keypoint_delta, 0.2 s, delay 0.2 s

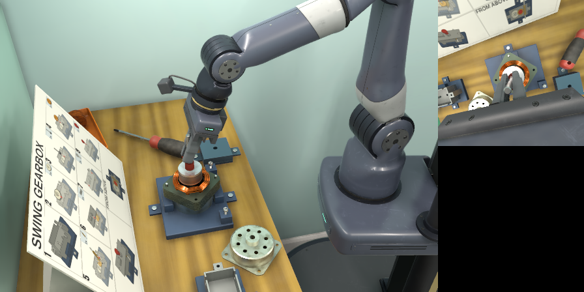R -72 642 758, -33 94 -7, -21 -1 98, 9. Base. Camera 791, -1 63 77, 100 1 0

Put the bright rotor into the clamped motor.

R500510501499499508503499490 B500500500
